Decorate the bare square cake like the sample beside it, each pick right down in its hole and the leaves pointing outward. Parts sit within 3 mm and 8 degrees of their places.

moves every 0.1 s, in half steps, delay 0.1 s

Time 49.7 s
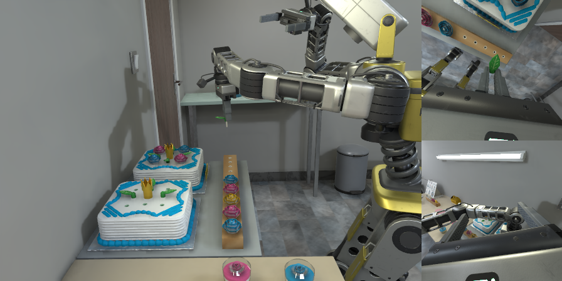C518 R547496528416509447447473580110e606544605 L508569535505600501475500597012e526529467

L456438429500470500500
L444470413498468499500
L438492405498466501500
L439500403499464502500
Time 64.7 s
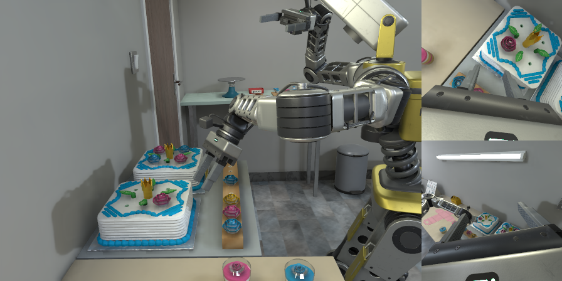C518 R547496528416509447447473580110e606544605 L489592442446582480465500594052e535535384

L562548504502528492500
L541554504502520494500
L518546501
L504530499
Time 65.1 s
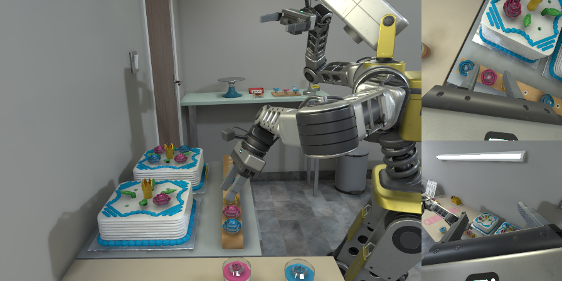C518 R547496528416509447447473580110e606544605 L503601443447585493486500599052e542539377

L500516500
L500508500
hold
L500500500
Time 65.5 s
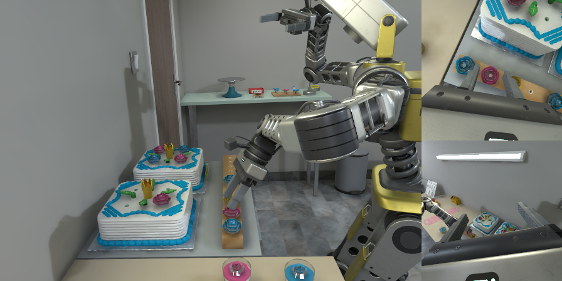C518 R547496528416509447447473580110e606544605 L504605443448585493487500599052e541541377

hold
hold
L500512500
L499522502500502500500
L499528502
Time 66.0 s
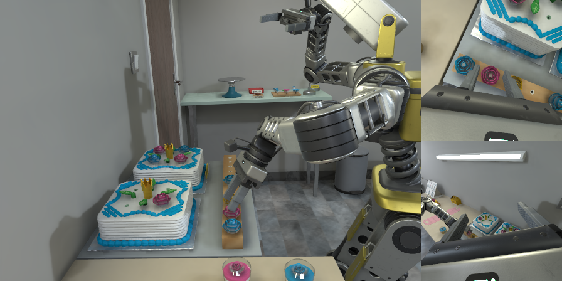C518 R547496528416509447447473580110e606544605 L504607443448585493487500599052e541541378

L502528501
L500522500
L500518500
hold
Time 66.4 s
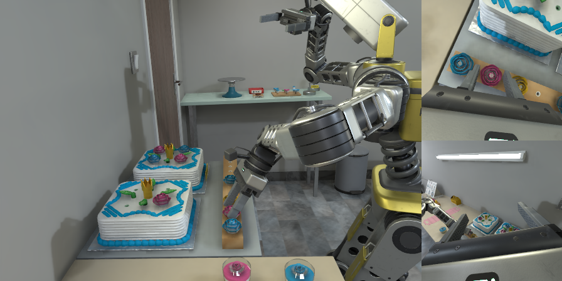C518 R547496528416509447447473580110e606544605 L504612443448585493487500599052e540543379

hold
L500500500
hold
L500500500500500500497
hold
L500500500500500500497
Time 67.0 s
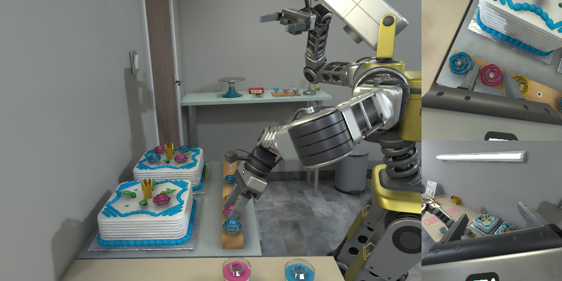C518 R547496528416509447447473580110e606544605 L504613443448585494487500599049e540543379

hold
L500500500500500500497
hold
L500500500500500500497
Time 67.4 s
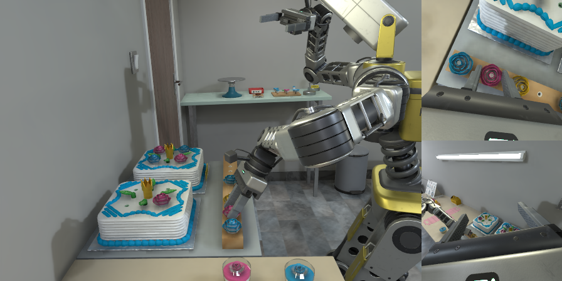C518 R547496528416509447447473580110e606544605 L504613443448585494487500599043e540543379

hold
L500498500
L500488500
L500476500e500486500
L500464500
L498452499500498500500
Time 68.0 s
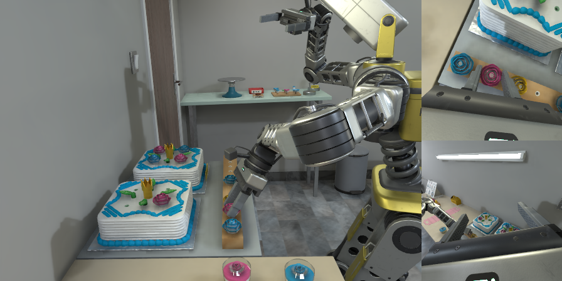C518 R547496528416509447447473580110e606544605 L504611443448585493487500599043e540542379

L496434501498492499500
L488416505500488500500
L470414510500484500500
L449426516500478500500
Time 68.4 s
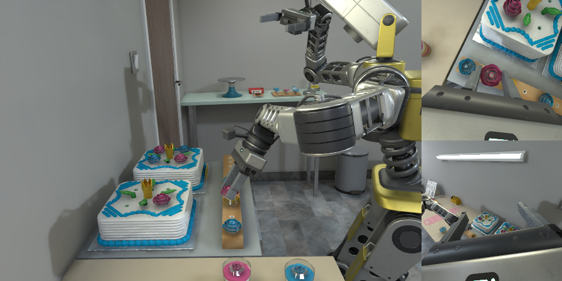C518 R547496528416509447447473580110e607544605 L503596444448585491482500598043e541538378

L426454524500476500500
L410484528500476500500e449478566
L404498530500474500500e450482571
L402500529499474502500e453490576
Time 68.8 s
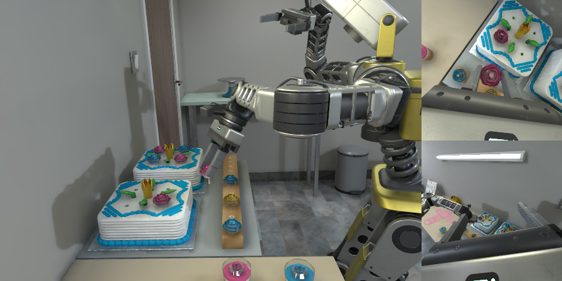C518 R547496528416509447447473580110e607544605 L488586448451585482466500594043e532532389

L402502529499474502500e458494579
L402502529499474502500
L402500529499474502500
L406502531500476500500
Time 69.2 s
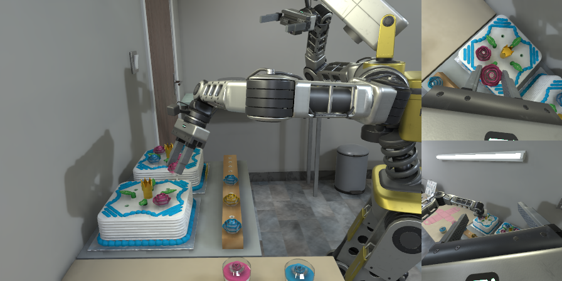C518 R547496528416509447447473580110e606544605 L466586455455585472447501585043e522531406

L410502528499480502500
L418504524499484502500
L429512521499486502500
L441528518499488502500
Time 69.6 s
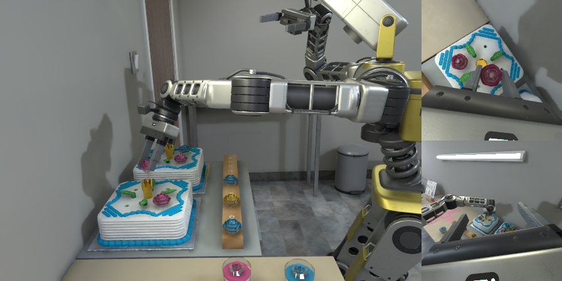C518 R547496528416509447447473580110e606544605 L447586461461585465434501575043e517533428

L459536511499494502500
L480534503
L494524498
L499514498499500502500
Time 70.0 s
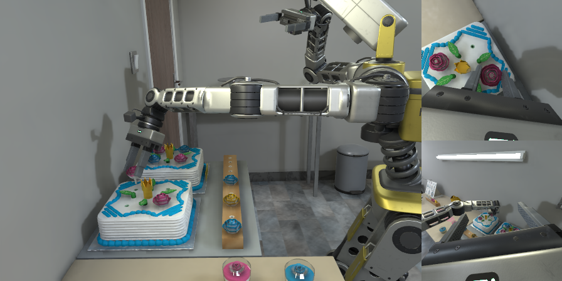C518 R547496528416509447447473580110e606544605 L438592464463585463430501571043e517539444

hold
hold
hold
L498502499
hold
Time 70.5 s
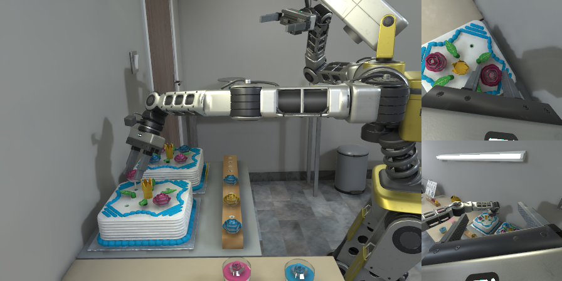C518 R547496528416509447447473580110e606544605 L438594464463585463430500571043e517540443

L499506502
L499510502
L500512500
L501510498
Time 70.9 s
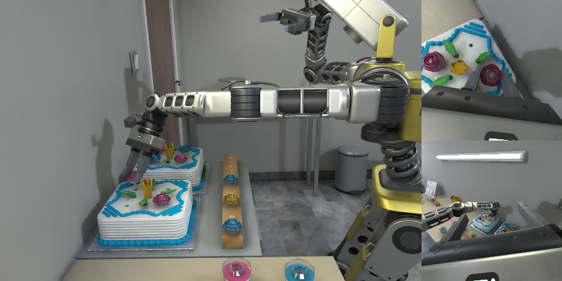C518 R547496528416509447447473580110e606544605 L438595464462585463430500571043e517541444

L501510498
L500512500
L500514500
L500512500
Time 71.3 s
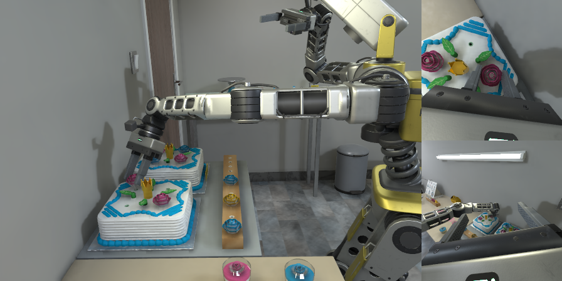C518 R547496528416509447447473580110e606544605 L438598464463585463430500571043e518543444

L500510500
L500510500
L500510500
L500510500
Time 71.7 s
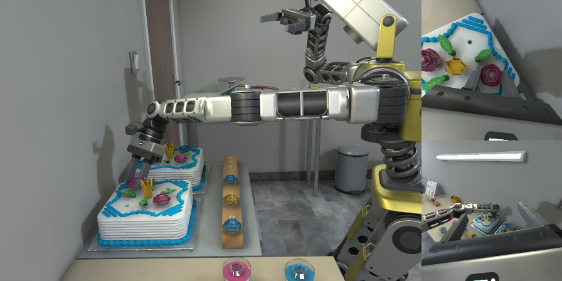C518 R547496528416509447447473580110e606544605 L438601464462585463430500571043e518544445

hold
hold
L500502500500500500509
hold
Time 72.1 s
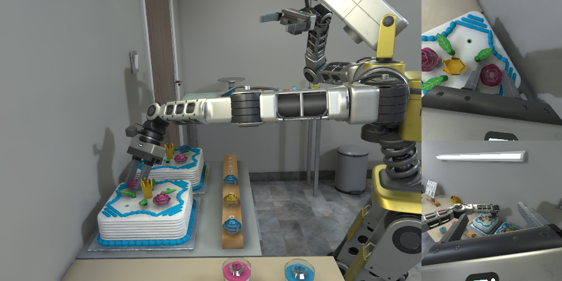C518 R547496528416509447447473580110e606544605 L438601464462585463430500571043e518544445

hold
hold
L500498500
L500480500
L500454500
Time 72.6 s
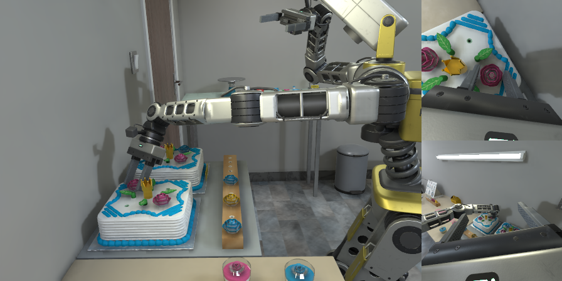C518 R547496528416509447447473580110e606544605 L438602464462585463430500571052e518544445

L515434490
L535426479500498500500
L558444465500494500500
L578474456500494500500
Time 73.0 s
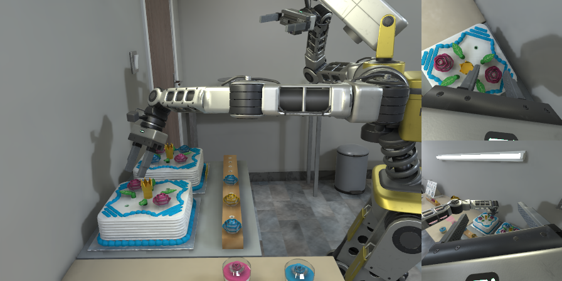C518 R547496528416509447447473580110e606544605 L441589462462585462429500571052e517536436

L589494447500494500500
L594500444500494500500
L596500443498492499500e526490412
L598502443498492499500e530492419
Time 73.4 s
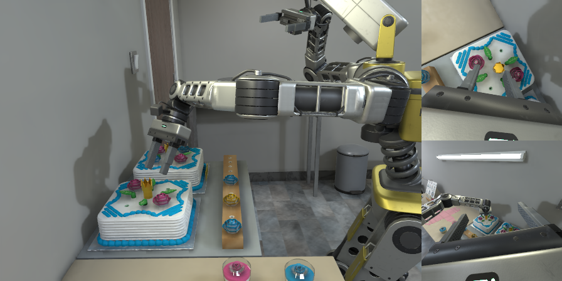C518 R547496528416509447446473580110e606544605 L462585450463584461426499567052e521531408

L598502443499492498500e536496421
L596502443501492498500
L596502443500492500500
L598502443498492499500
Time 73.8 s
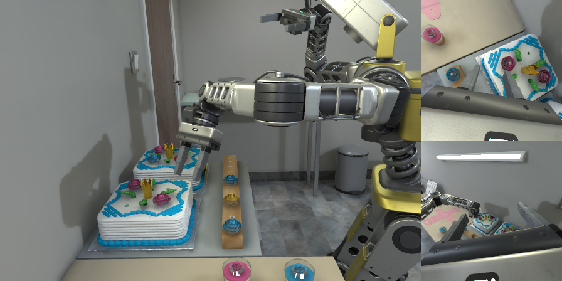C518 R547496528416509447447473580110e606544605 L483585437465584459423499563052e530532391

L591520447499492498500
L578548454499492498500
L555568468498494499500
L528576483500496500500e506518493
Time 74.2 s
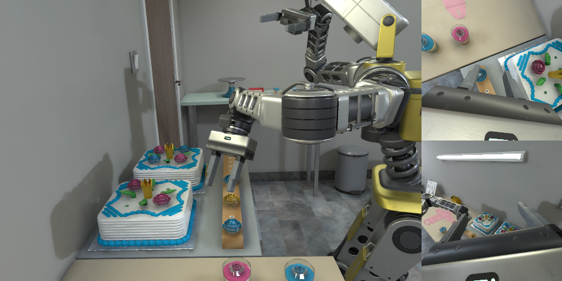C518 R547496528416509447447473580110e606544605 L500590428467584457420500560052e537536382

L510566493
L504546499
L502528501
L500514500
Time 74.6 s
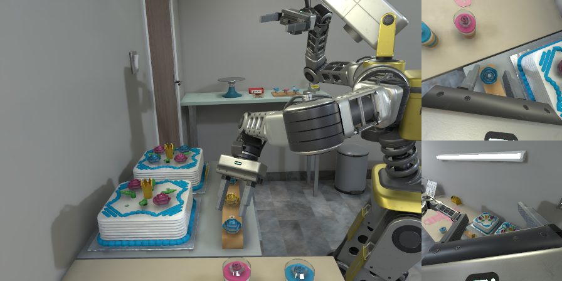C518 R547496528416509447447473580110e607544605 L504604425468584456419500558052e537539382

hold
hold
L500502500
L500510500
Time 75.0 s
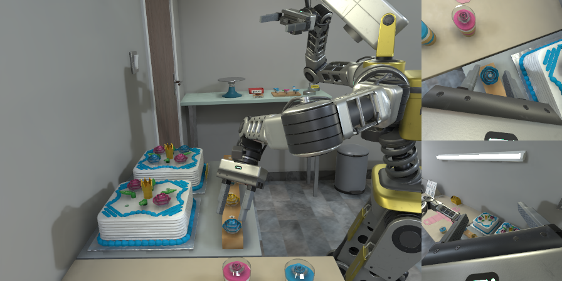C518 R547496528416509447447473580110e607544605 L504606425468584456419500558052e537540382

L501522498498500499500
L500526500
L500526500
L500522500
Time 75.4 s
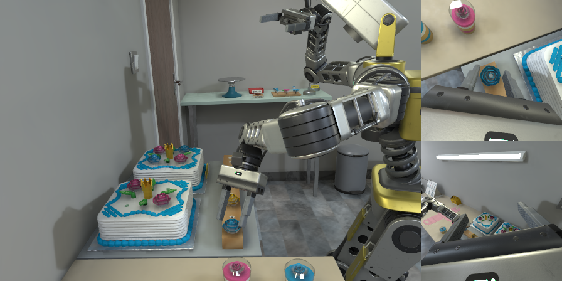C518 R547496528416509447447473580110e607544605 L504610425468584455419500558052e536541383

L500518500
L500510500
hold
L500500500
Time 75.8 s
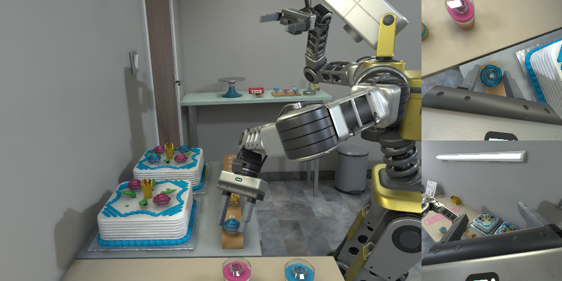C518 R547496528416509447447473580110e607544605 L504613425468584455419500558052e535542384

hold
L500500500500500500497
hold
L500500500500500500497
hold
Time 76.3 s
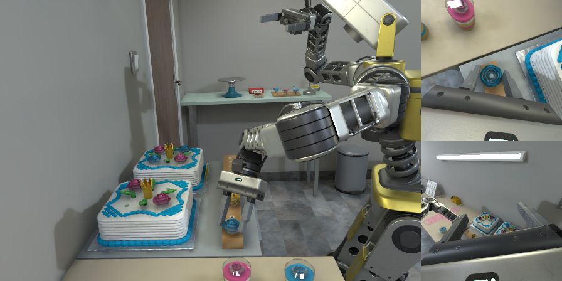C518 R547496528416509447447473580110e607544605 L504613425468584455419500558045e535542383

L500500500500500500497
hold
L500500500500500500497
hold
L500498500
L500488500
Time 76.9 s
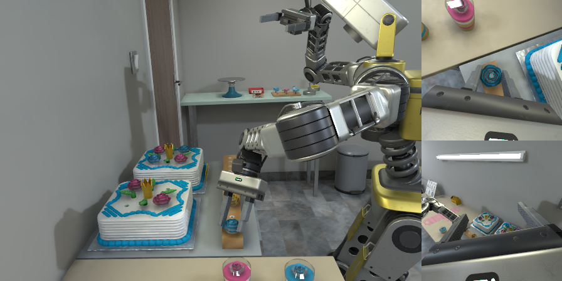C518 R547496528416509447447473580110e607544605 L504613425468584455419500558043e535542384

L500474500
L500462500
L498450499500504500500
L489430503500522500500
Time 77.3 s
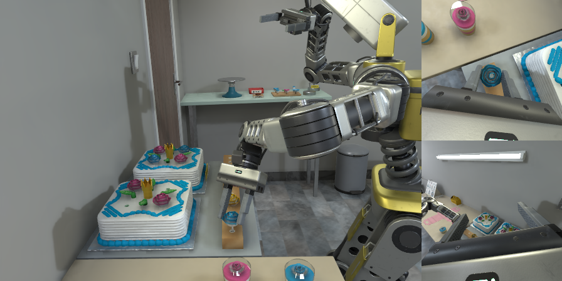C518 R547496528416509447447473580110e607544605 L504607425468584456419500559043e536541382

L475414507500542500500
L454418514500558500500
L432436520500566500500
L417462521500568500500
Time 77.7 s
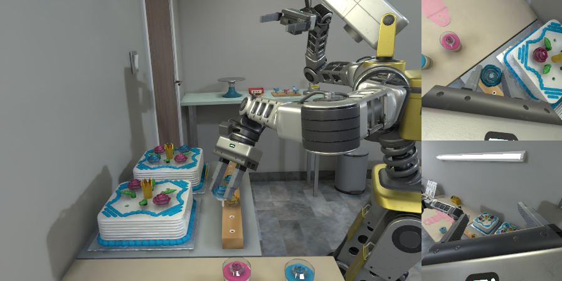C518 R547496528416509447447473580110e607544605 L494588428453584473449500586043e544537375

L414482523500568500500e515494490
L414494523500570500500
L416498523499570502500
L416502523499570502500
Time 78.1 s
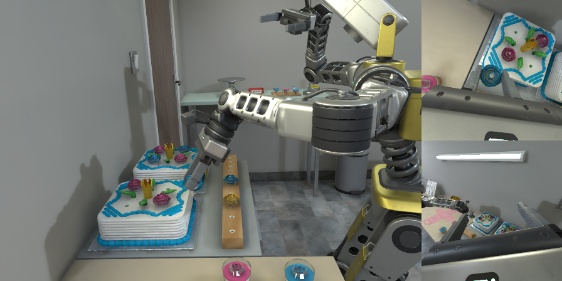C518 R547496528416509447447473580110e607544605 L478586433446584496493500600043e546536374

L416502523500570500500
L415502525500568500500
L415504525500566500500
L414506525500562500500
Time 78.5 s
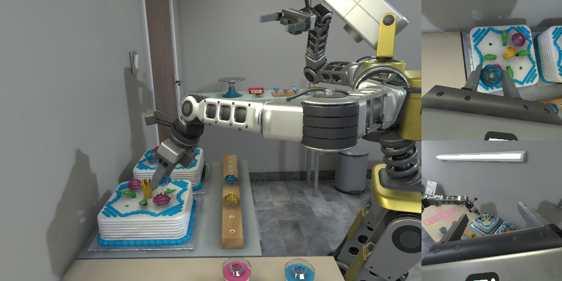C518 R547496528416509447447473580110e607544605 L459586438451584523543500590043e542536377

L414508525500556500500
L422514525500550500500
L433526522500540500500
L454534516500528500500
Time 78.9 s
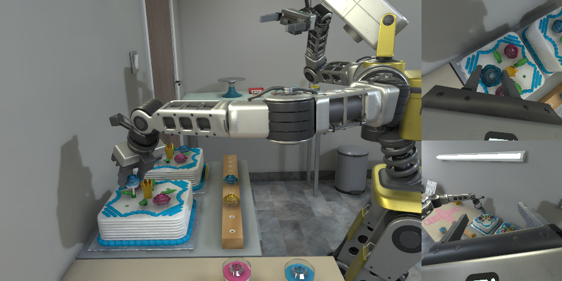C518 R547496528416509447447473580110e607544605 L441587443464584541575500566043e529537391

L481534509
L497526503
L500514500
L500506500
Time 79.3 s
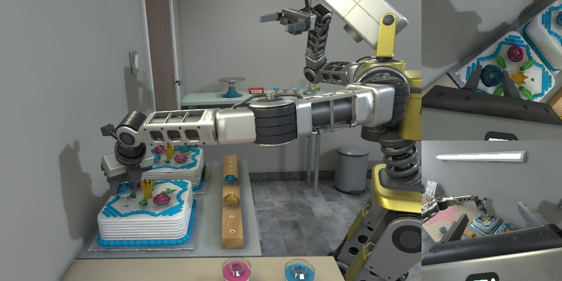C518 R547496528416509447447473580110e607544605 L437594444468584544580500560043e524541401

hold
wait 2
L500502500
hold
L499506502
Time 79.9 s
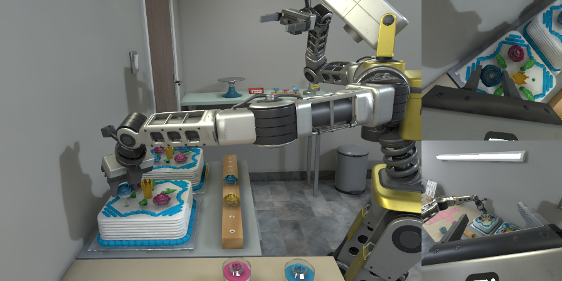C518 R547496528416509447447473580110e607544605 L437594444467584543580500560043e524542401

L499508502
L500510500
L501512498
L500512500e502498501
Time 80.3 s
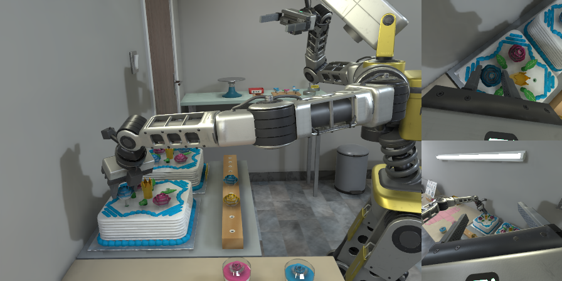C518 R547496528416509447447473580110e607544605 L437596444467584543580500560043e524542401

L500512500
L500510500
L500512500
L500510500
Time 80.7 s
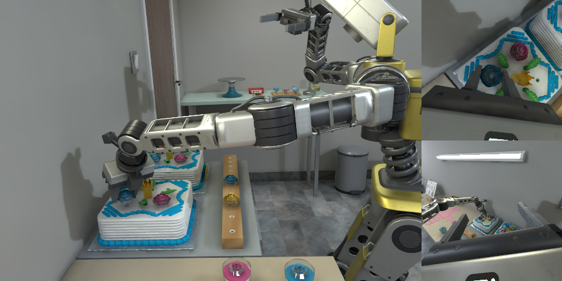C518 R547496528416509447447473580110e607544605 L437598444467584543580500560043e524543401

L500510500
L500510500
L500510500
hold
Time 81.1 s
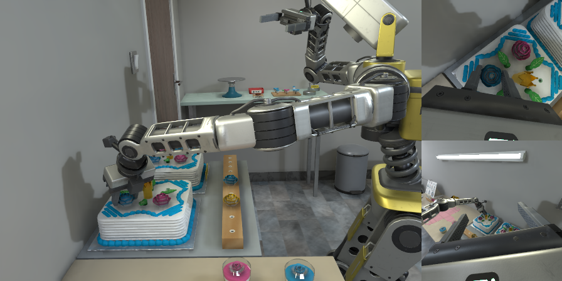C518 R547496528416509447447473580110e607544605 L437601444467584543580500560043e524544402

hold
L500502500500502500509
hold
hold
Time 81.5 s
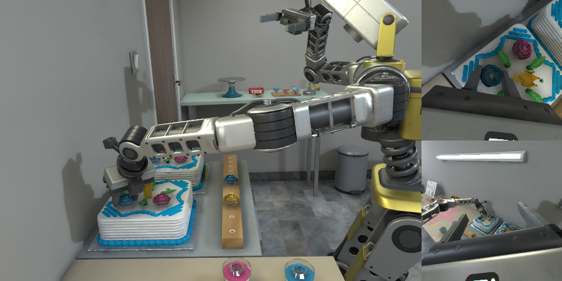C518 R547496528416509447447473580110e607544605 L437601444467584544580500559051e524544402

hold
L500498500
L500480500
L502456501
L516436511502502501500
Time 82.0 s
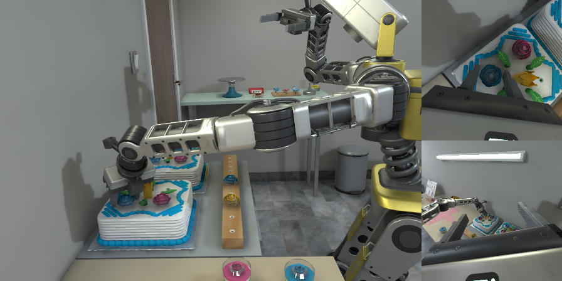C518 R547496528416509447447473580110e607544605 L437600444468584544581500559052e524544402

L533428522501506502500
L555444539501512502500
L576472554502514501500
L586492561504516501500
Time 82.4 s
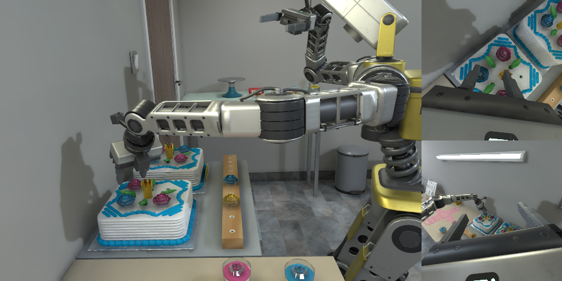C518 R547496528416509447447473580110e607544605 L444586449468583546583501555052e527538395

L588498563504518501500
L590500564504518501500e520496475
L590500564504520501500e516490482
L590500564506520502500
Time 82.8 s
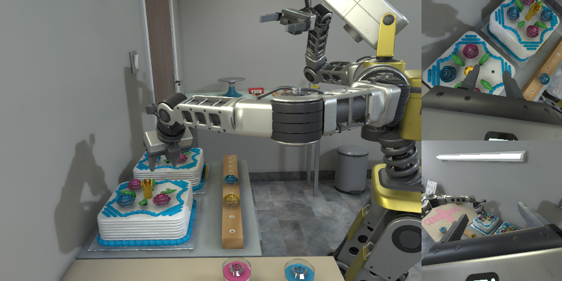C518 R547496528416509447447473580110e607544605 L463585463473581552589501545052e532537387

L590500564506520500500
L590500564504520499500
L590502564504520501500
L589502566504520501500
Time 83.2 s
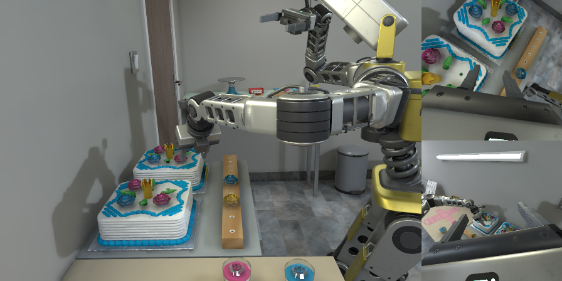C518 R547496528416509447447473580110e606544605 L483585477481579558595500531052e534536385

L588504563504518499500
L577528556504516499500
L566556546504516501500
L543570529502512501500e484518520
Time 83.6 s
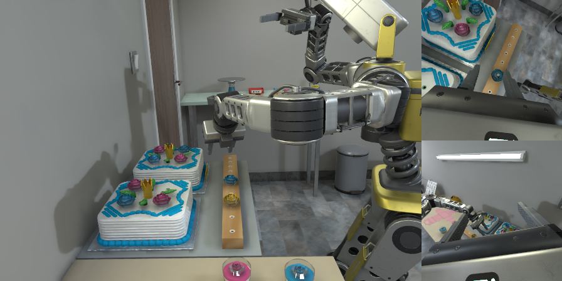C518 R547496528416509447447473580110e606544605 L502588490489577562598500518052e532537388

L521570514502508499500e491518516
L507558504e491514510
L500540500500502500500e495512509
L498520499e496506505
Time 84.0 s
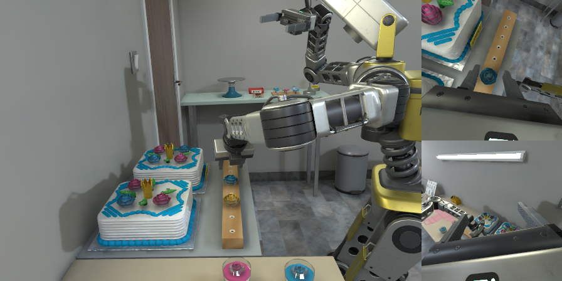C518 R547496528416509447447473580110e607544605 L508602494493576564599500511052e529541392

L500510500e499504502
Le500502500
hold
L500500500
